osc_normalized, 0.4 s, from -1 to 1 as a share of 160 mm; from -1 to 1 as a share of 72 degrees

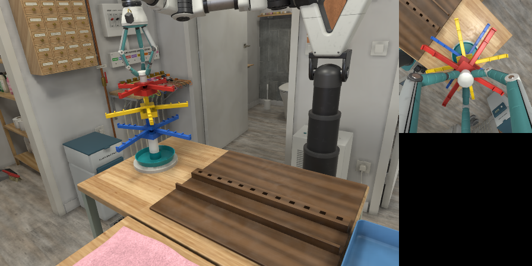R 529 -468 1195, 0 0 -100, 19 -98 0, 26, tips 0 -19 198, 17 9 198, -17 11 198. Base. Camera 1140 268 1339, -71 -59 -38, -61 79 -7

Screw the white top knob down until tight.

[0.000, 0.003, -0.001, 0.001, 0.002, -0.694, 0.67, 0.000, 0.000, 0.000, 0.000, 0.000, 0.000, 0.000, 0.000, 0.000, 0.000, 0.000, 0.000]
